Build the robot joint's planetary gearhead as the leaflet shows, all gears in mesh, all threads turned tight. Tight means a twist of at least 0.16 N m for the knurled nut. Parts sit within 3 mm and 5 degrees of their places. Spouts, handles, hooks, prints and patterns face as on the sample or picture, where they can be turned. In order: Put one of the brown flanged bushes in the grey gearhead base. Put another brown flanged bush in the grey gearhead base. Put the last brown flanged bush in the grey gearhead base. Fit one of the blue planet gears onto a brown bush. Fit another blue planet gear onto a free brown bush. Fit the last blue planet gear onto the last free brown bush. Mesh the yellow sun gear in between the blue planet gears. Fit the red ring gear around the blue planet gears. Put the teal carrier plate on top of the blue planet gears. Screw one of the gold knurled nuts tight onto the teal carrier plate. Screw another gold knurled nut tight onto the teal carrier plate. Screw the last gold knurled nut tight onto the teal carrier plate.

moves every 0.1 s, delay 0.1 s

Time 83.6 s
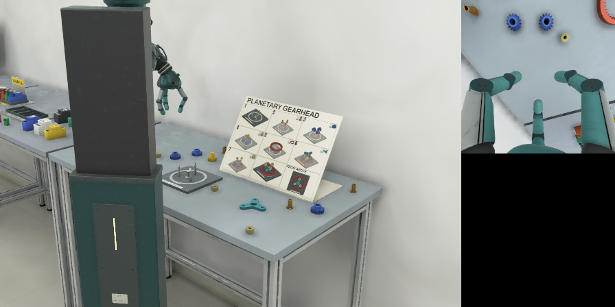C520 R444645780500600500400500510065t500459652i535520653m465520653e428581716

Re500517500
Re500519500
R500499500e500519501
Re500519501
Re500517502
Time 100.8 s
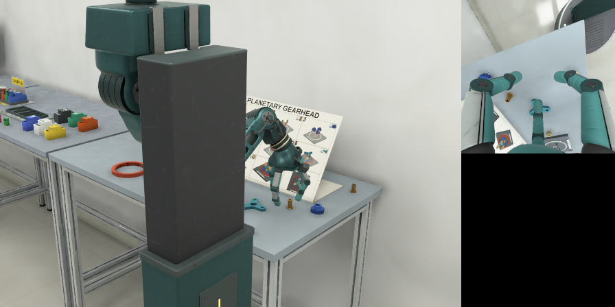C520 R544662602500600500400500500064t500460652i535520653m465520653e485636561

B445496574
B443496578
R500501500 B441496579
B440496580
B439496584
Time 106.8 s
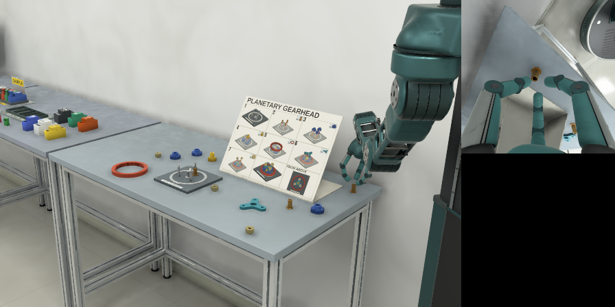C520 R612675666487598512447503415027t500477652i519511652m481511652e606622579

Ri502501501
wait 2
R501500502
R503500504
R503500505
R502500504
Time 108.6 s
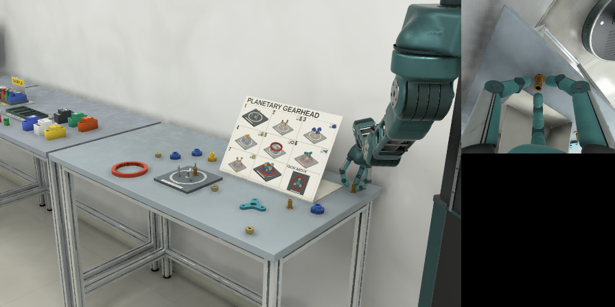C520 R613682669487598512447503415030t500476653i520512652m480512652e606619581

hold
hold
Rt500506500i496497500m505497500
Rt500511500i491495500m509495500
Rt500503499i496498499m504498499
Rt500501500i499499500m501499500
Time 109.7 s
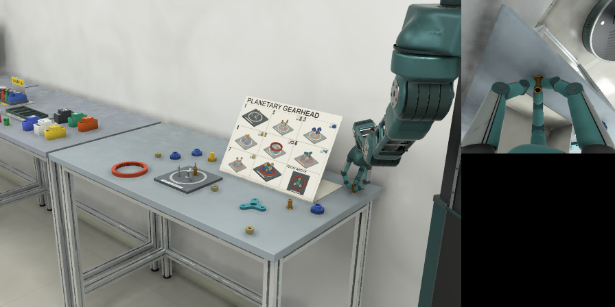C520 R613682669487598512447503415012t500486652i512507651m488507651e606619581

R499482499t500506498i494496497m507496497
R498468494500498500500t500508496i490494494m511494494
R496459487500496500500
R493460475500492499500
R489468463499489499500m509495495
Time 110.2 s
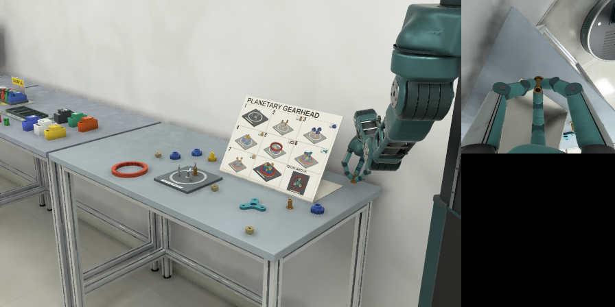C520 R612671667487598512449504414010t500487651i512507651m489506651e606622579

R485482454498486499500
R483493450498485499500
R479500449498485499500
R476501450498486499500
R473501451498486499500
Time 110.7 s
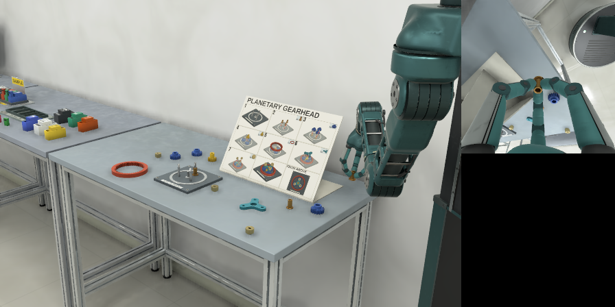C520 R604662645487599508470504405010t500487651i512507651m489506651e604635564

R472501452499487499500
R470501453499488499500
R468501454499489499500
R467501455498490499500
R467501456498490499500
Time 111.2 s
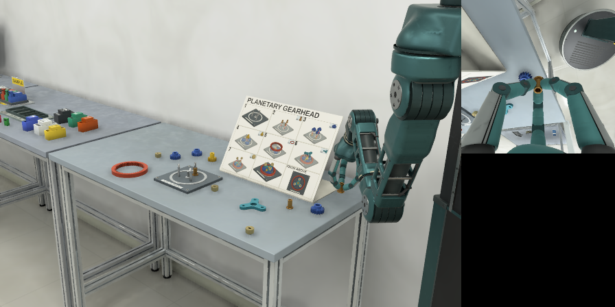C520 R589662620488599505491504400010t500487651i512507651m489506651e599644547

R466500457499491499500
R465500458499491500500
R465501458499491500500
R464501459499492499500
R464500459499492499500
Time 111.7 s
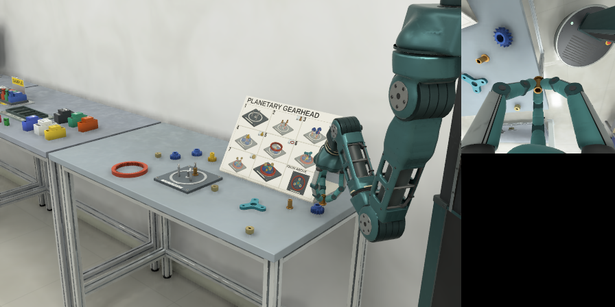C520 R571662598489599502508503400010t500487651i512507651m489506651e595649533

R463500460499492499500
R465501462500493500500
R468500466500494500500
R476500474499495500500
R484500484499497500500
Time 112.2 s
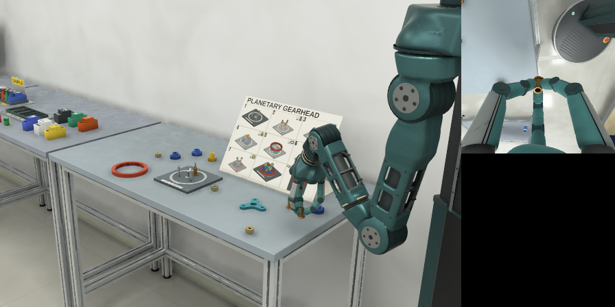C520 R553662579491600501520503402010t500487651i512507651m489506651e593650524

R492500493
hold
hold
hold
B502500504
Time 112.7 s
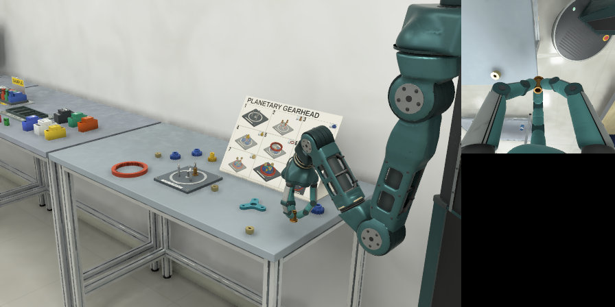C520 R548662575491600500523502403010t500487651i512507651m489506651e592650524

B508500515
B516500532
R498500499500499499500 B525501548
B531502561
R497501497 B535502569
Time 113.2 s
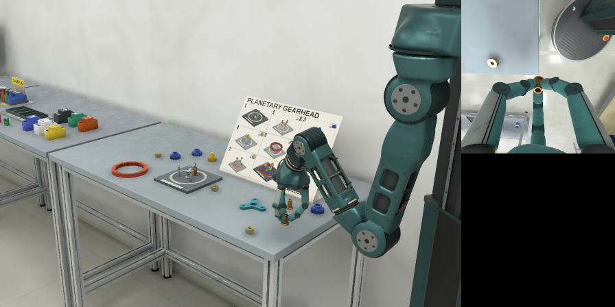C520 R539662568491600499531502405010t500487651i512507651m489506651e586650520

B537502572
B537502571
R501499500 B534502566
B529502557
B522501542
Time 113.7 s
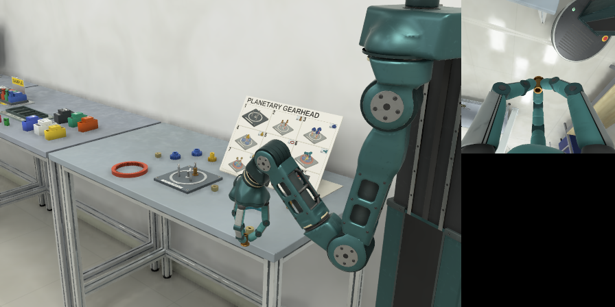C520 R511662539492600497554501416010t500487651i512507651m489506651e569650506

B513501525
R502499502 B506500509
R503499503 B504500497
B507500488
B513500480
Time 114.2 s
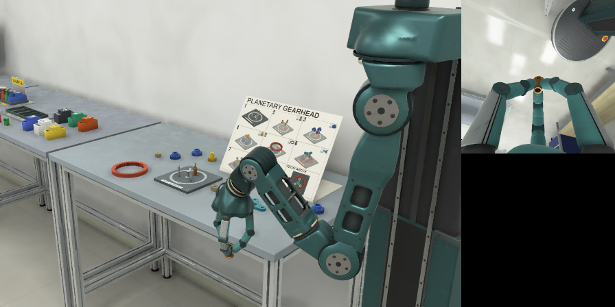C520 R504662528492600496561502420010t500487651i512507651m489506651e564650499

B519500473
R497501499 B525500465
R498500500500501500500 B530499457
R500500501 B534499450
B538498445
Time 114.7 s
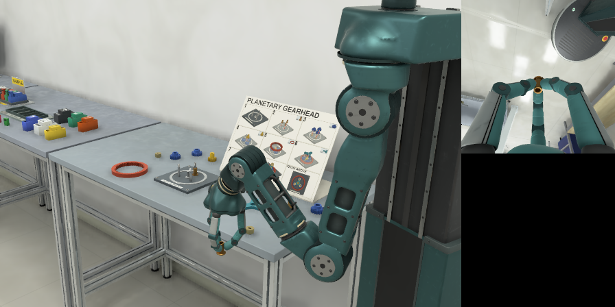C520 R498662532492600497552502415010t500487651i512507651m489506651e555650497

Ri492494496 B542498440
B547497434
B550497429
Ri491494495 B554496424
R499500501 B556496420
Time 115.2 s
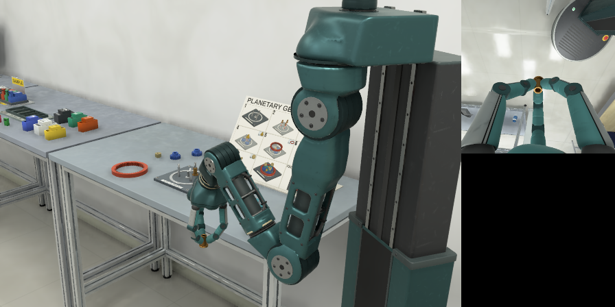C520 R486662541491600499532502405010t500487651i512507652m489506651e534650495

B559495417
B560495415
B562495414
B562495413
B563494412
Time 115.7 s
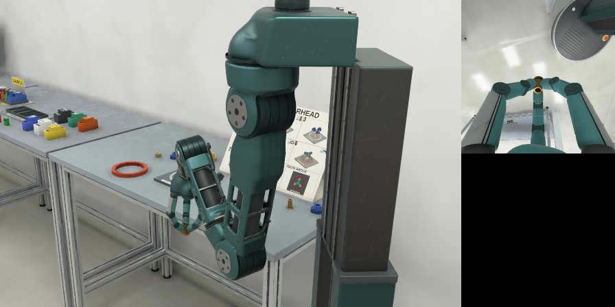C520 R474662557491600501502502400010t500487651i512507652m489506651e506650499

B563494411
B564494413
Ri492494495 B562495416
Ri492494495 B561495417
Ri492494495 B559495419
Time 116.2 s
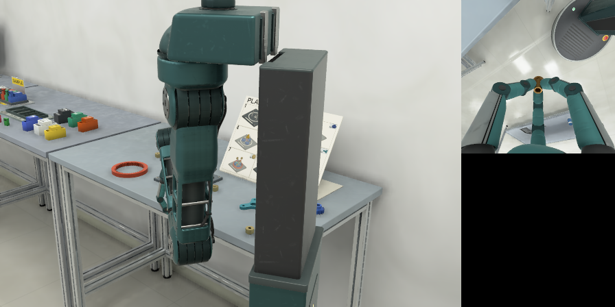C520 R468662576492600504474502404010t500487651i512507652m489506651e479650512

Ri492494495 B557495421
Ri492494495 B555495425
Ri492494495 B551496430
Ri492494495 B548496435
Ri492494495 B544496440
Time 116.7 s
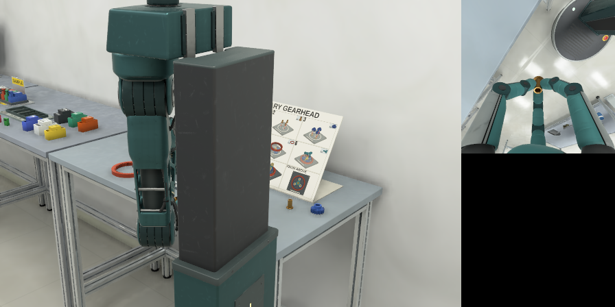C520 R466662597494600506445502417010t500487651i511507651m489506651e459650531

Ri492494495 B540497446
Ri492494495 B535497454
Ri492494495 B531498460
Ri492494495 B526498466
R500500499i492494495 B521498475
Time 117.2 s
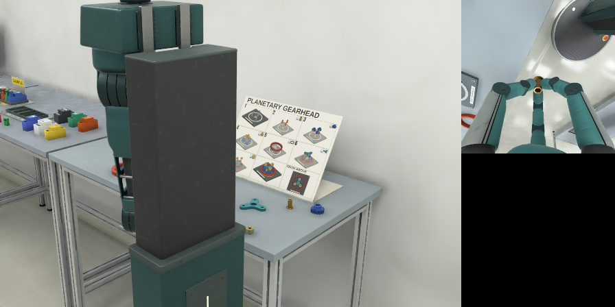C520 R469662610495600507429502429010t500487651i511507651m489506651e449650547

Ri492493495m509494495 B516499481
Ri492493495m509494495 B511499488
R500499500i492493495m509494495 B505499494
Ri492493495m509494495 B503499493
Ri492493495m508494495 B508499486
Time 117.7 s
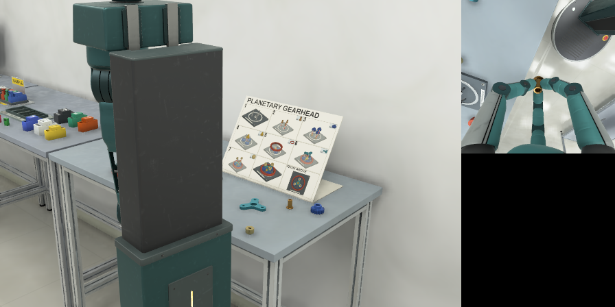C520 R470662616495600507425502434009t500487651i511507651m489506651e446650553

R500500499i492493495m508494495 B517498472
R499501501i492493495m508494495 B527498463
Ri492493495m508494495 B534498457
R499501503i492493495m508494495 B541498451
Ri492493495m508494495 B547497440
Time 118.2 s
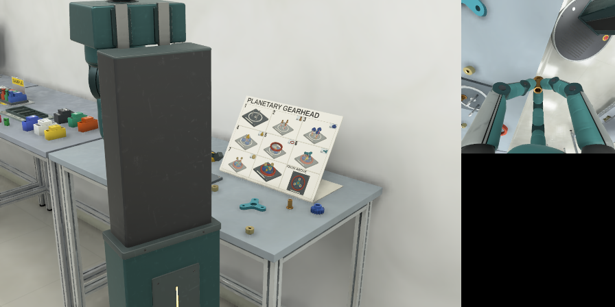C520 R475662621496600508418502443009t500487651i511507651m489506651e443650562

Ri492493495m508494495 B551497433
Ri492493495m508494495 B554497428
R501500501i492493495m508494495 B555496426
Ri492493495m508494495 B556496423
Ri492493495m508494495 B555496424
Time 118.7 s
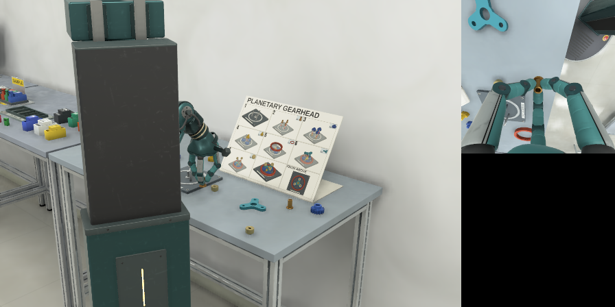C520 R485662635499600509406502466009t500487651i511507651m489506651e439650586

Ri492493495m508494496 B552497429
Ri492493495m508494496 B549497433
Ri492493495m508494495 B543498440
Ri492493495m509494495 B538498448
Ri492493495m509494495 B530499459
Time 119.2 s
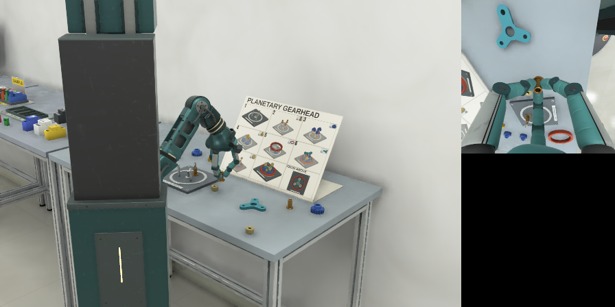C520 R499662646501600509400502492010t500487651i511507651m489507652e442650611

Ri492493495m508494495 B523500471
R499499499i492493495m508494495 B514500483
Ri492493495m508494495 B506500491
R499499499i492493495m508494495
Ri492493495m508494495
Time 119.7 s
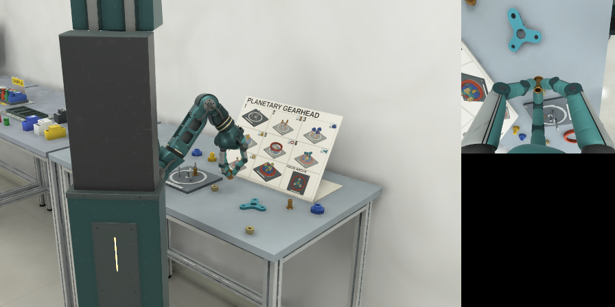C520 R505662651502600508400501502009t500487651i511507651m489506651e445650620

Ri492493495m508494495
Ri492493495m508494495
Ri492493495m508494495
Ri492493495m508494495
Ri492493495m508494495
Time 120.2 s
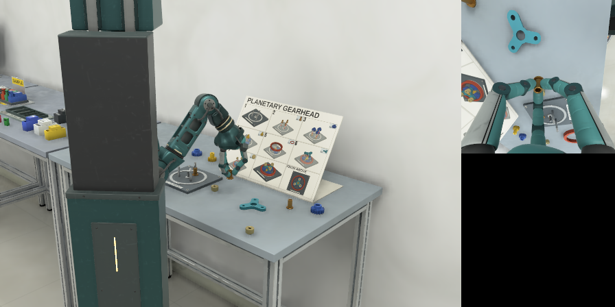C520 R505662650502600509400502502009t500487651i511507651m489506651e445650620

Ri492493495m508494495
Ri492493495m508494495
Ri492493495m508494495
R496500504500499500500i492493495m508494496
R490500510500497500500i492493495m508494496
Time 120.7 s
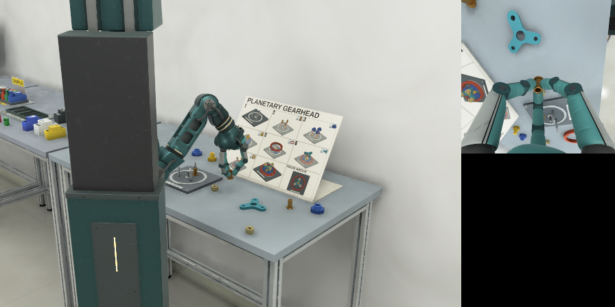C520 R505662650502600509400502502009t500487651i511507651m489506651e445650620

R480500519500493500500i492493495m508494495
R469501530500489500500i492493495m508493495
R462501537500487500500i492493495m508493495
R459501541500486500500i492493495m508494495
R459501541501486501500i492493495m508494495
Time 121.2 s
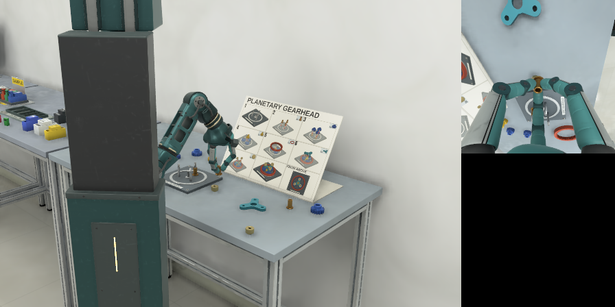C520 R494663661501600508401502488009t500487651i511507651m489506651e441650621

R459501541501486501500i492493495m508494495
R461502538501487501500i492493495m508494495
R465504534500488500500i492493495m508494495
R475506525500491501500i492493495m508494495
R486507514501495501500i492493495m508494495
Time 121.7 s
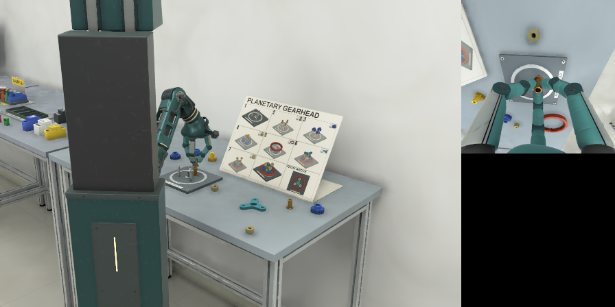C520 R475663680499600509406502467009t500487651i511507651m489506651e439650625

R495506505i492493495m508493495
Ri492493495m508493495
Ri492493495m508493495
Ri492493495m508493495
Ri492493495m508493495
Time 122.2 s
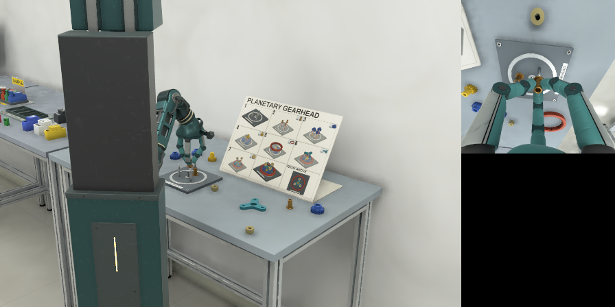C520 R470666685498600509408502461009t500487651i511507651m489506651e438650625

Ri492493495m508493495
Ri492492495m508493496
Ri492492495m508493496
Ri492492495m508493495
R500501500499500500500i492493495m508493495
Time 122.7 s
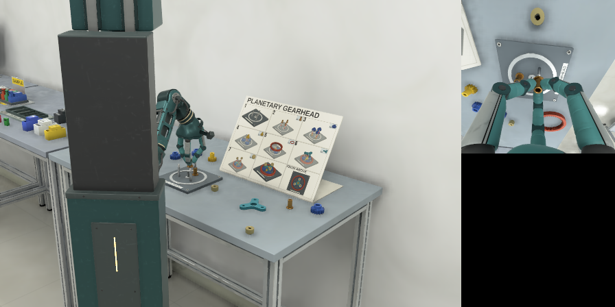C520 R470666685498600509408501461010t500487651i511507651m489506652e438650625

R500502500498500499500i492492495m508493495
R501503501498500499500i492492495m508493495
R500505501499500499500i492492495m508493495
R500507500i492492495m508493495
R500509499i492492495m508493495
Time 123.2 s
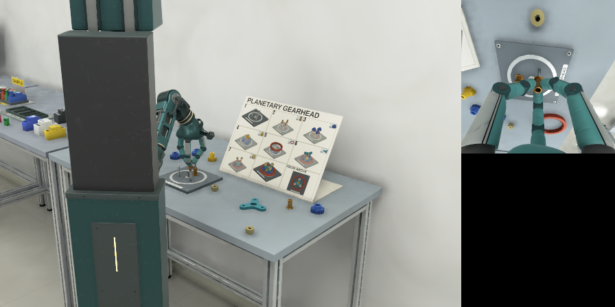C520 R470667686499600507408502461009t500487651i511507651m489506652e438650625

R500510500i492492495m508493495
R500512500i492492495m508493495
R500514500i492492495m508493495
R500516500i492492495m508493495
R500516500i492492495m508493495
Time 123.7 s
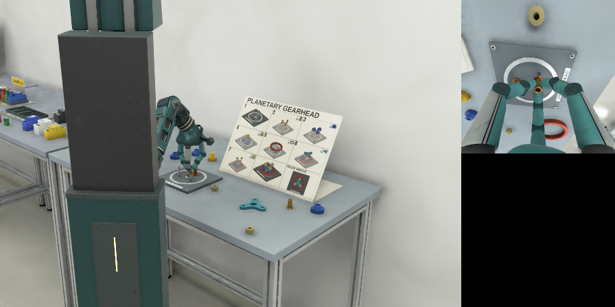C520 R470673685499600507408502461009t500487651i511507651m489506652e436650622

R500514500i492492495m508493495
R500511500i492492495m508493495
R500508500i492492495m508493495
R500505500i492492495m508493495
Ri492492495m508493495
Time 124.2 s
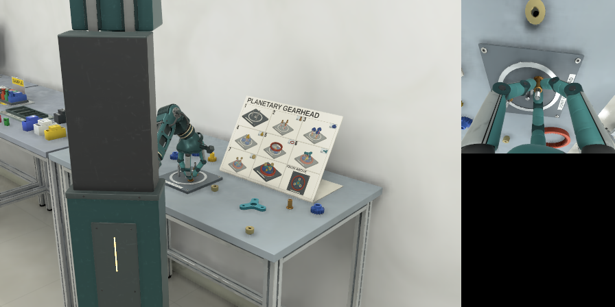C520 R470680685499600507408502461010t500487651i511507651m489506652e435651618

Ri492492495m508493495
Ri492492495m508493495
Ri492492495m508493495
R500500500t500504499i496496498m504497498
Rt500499500i499500500m500500501
Ri501500500m499500500
R500500500t500498500i501501500m499501500
R500497500i502501499m498501499
R500492500t500497500i503501500m498501500
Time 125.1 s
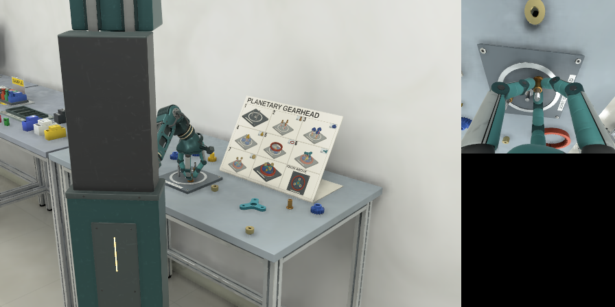C520 R470680685499600507408502461013t500485652i513507652m487507652e435651618

R500487500t500491500i508505500m492505500
R500482500t500486500i512507501m487507500
R506476497499501500500t500482500i516509500m484509500
R518469491499503500500t500483500i515509500m484509500
R532472483499506500500i511506500
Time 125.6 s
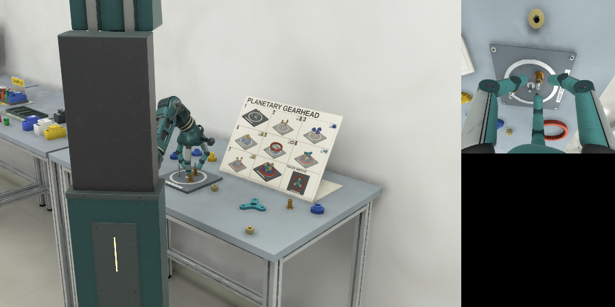C520 R472671684499600506407502462046t500468652i527515652m474515652e437650622

R542482476499509500500
R548493472499510500500
R550499471498510500500
R550501472498511499500
R549501473498511499500
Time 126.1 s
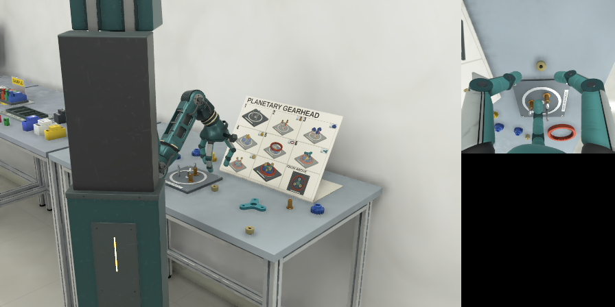C520 R494664671499600505403500477064t500459652i535520652m465520652e444649626

R549501473499510499500
R550502472499510499500
R550503471499511499500
R549503472498511500500
R549504473498510499500
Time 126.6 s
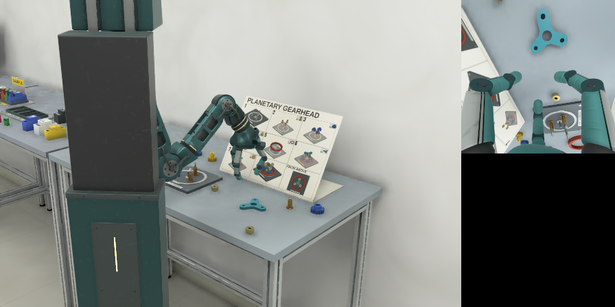C520 R520665656500600503400500496064t500459652i535520652m465520652e455647627

R550505473498510499500
R549506473499510499500
R549507472499511500500
R544512475499510500500
R537517480499508499500
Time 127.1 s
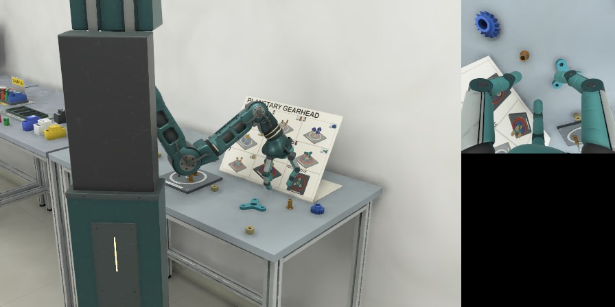C520 R545669641499600501401499515064t500459652i535520652m465520652e470642626

R524518487499505499500
R511514494
R503508499
hold
hold
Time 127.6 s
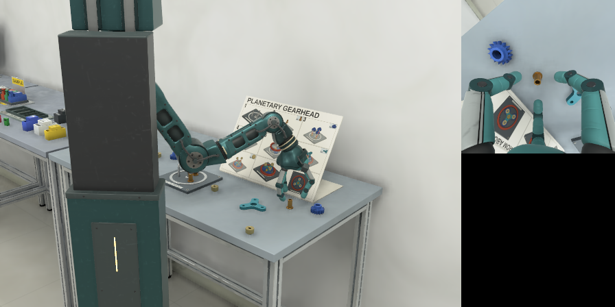C520 R553675636500600500402500521064t500459652i535520652m465520652e476639624

R500500500
hold
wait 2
R500508501t500505500i496498500m504498500
R501515502t500510500i491495500m509495500
R501517502t500511500i490494500m510494500
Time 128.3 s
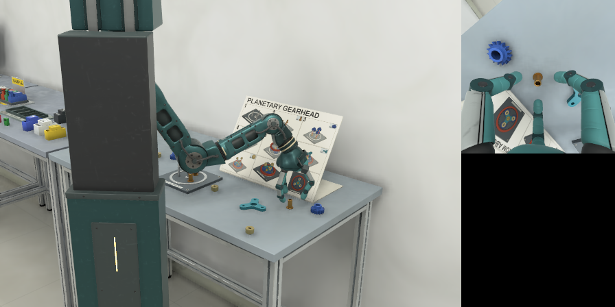C520 R554678636500600500402500521060t500462652i533519652m467519652e475639624

R500513501t500511500i490494500m510494500
R499508500t500511500i490494500m510494500
Rt500511500i490494500m510494500
R500500500t500511500i490494500m510494500
Rt500503500i498499500m503498500
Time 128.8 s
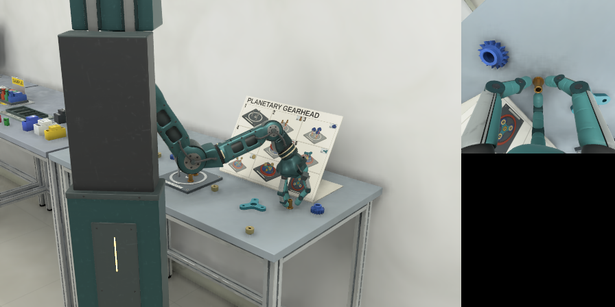C520 R554682637500600500402500521025t500480652i518510652m482511652e474640624

Rt500504499i495497498m505497498
Rt500503500i497498500m503498500
hold
Rt500503501i497499501m503499501
Rt500501499i498499498m502499498
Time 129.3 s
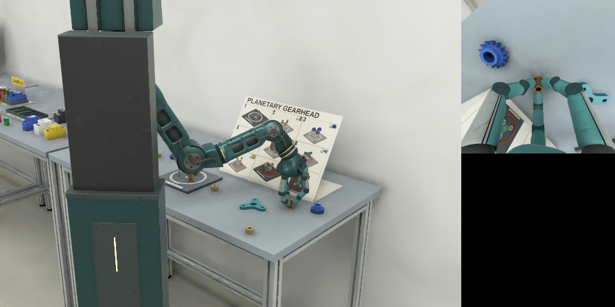C520 R554682637500600500402500521013t500486652i513507652m487507653e474640624

R500497500t500504497i494497496m506496496
R500490500t500507496i491495494m509495494
R498478502t500506497
R493464505500499500500
R484458510500497500500
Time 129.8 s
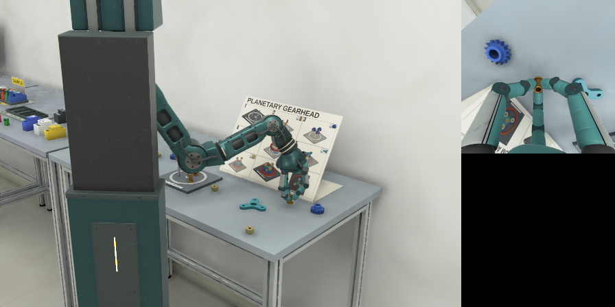C520 R553678637500600500402500521010t500487651i512507651m488507651e475640624

R472464517500494500500
R462477523500492500500
R456489526500491501500
R453497527500490501500
R452501528500490501500
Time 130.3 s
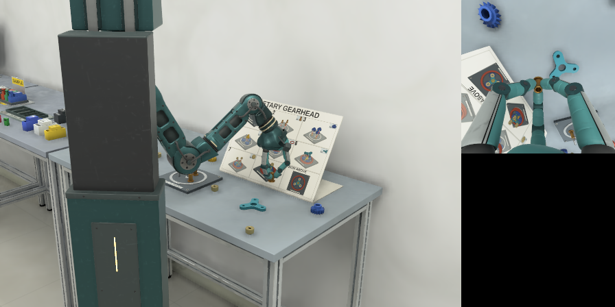C520 R536663648501600500400501509010t500487651i512507651m488507651e470642628

R452501528500490501500
R453501528500490501500
R454501528500490501500
R454501529500490501500
R454500528500491501500
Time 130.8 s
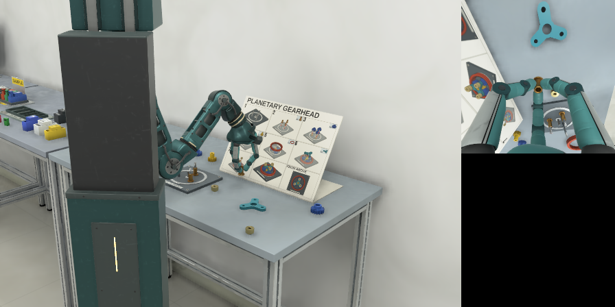C520 R512663663501600500400501490010t500487651i512507651m488507651e455647629

R453500528500490501500
R453500528500490500500
R453500528501490500500
R453500528501491501500
R454500528500491501500
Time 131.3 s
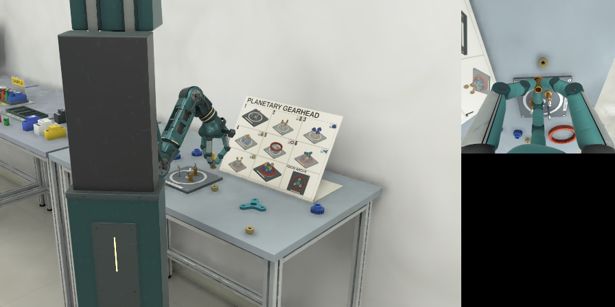C520 R488663678501600500404501473010t500487651i512507651m488507651e445649630

R454501529500490501500
R454501528500490501500
R456502527500491501500
R462503523500492501500
R471505517500494501500
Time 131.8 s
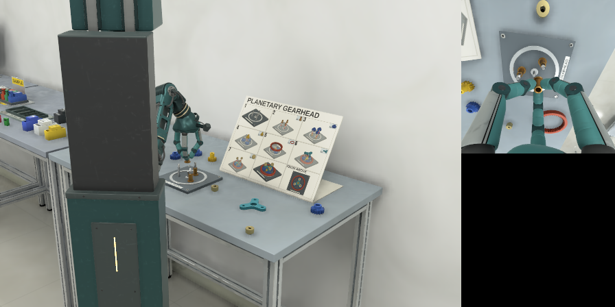C520 R465664692501600499409500458010t500487651i512507651m488507651e439648635

R484505510501496501500
R494505504
R499503501
R500501500500500500500
R500500500
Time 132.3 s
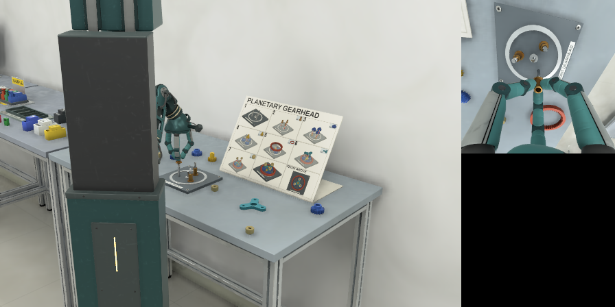C520 R459666696500600500412500453010t500487651i512507651m488507651e437648636

hold
hold
R500501499
R500502499
R500504499t500506497i493495496m507495496
R500506500
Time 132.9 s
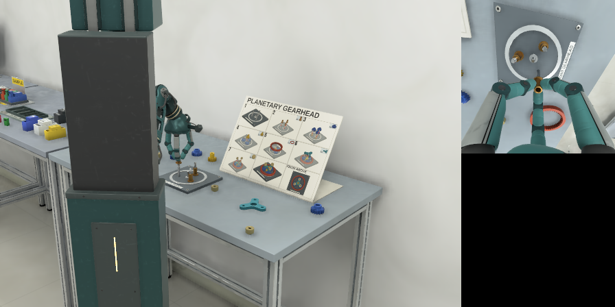C520 R459666696500600500412500453010t500487651i512507651m488507651e437648635

R500508500
R500509500
R500511500
R500513500
R500515500
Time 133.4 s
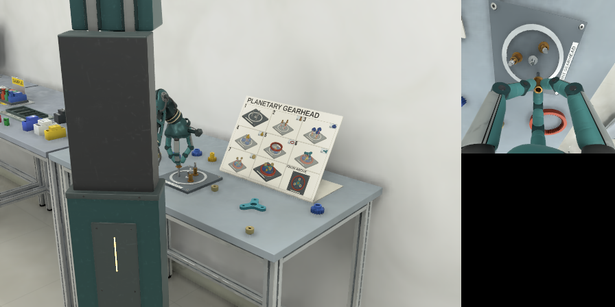C520 R459671696500600500412500453010t500487651i512507651m488507651e436649633

R500516500
R500515500
R500513500
R500510500
R500506500
